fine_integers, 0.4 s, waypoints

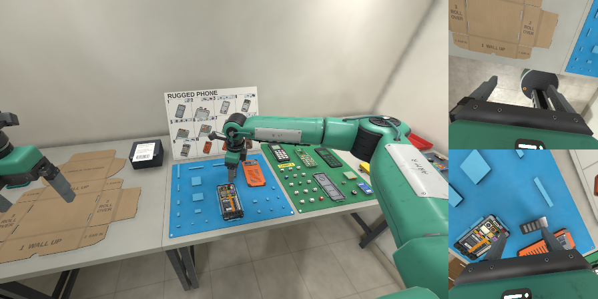R 622 -150 37, 0 0 -100, 90 -44 0, 76. L 432 324 236, 0 0 -100, 0 -100 0, 110. Base. Camera 140 -16 549, 77 -15 -63, -19 -98 0
62197,-14975,3739,-26670,-16537,24,7630,43216,32357,23614,31411,7,-33,11000,0,0,0

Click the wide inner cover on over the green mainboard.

64825,-15609,2707,-25096,-18954,-39,7630,43153,32359,23621,31416,7,-20,11000,53,49,-5
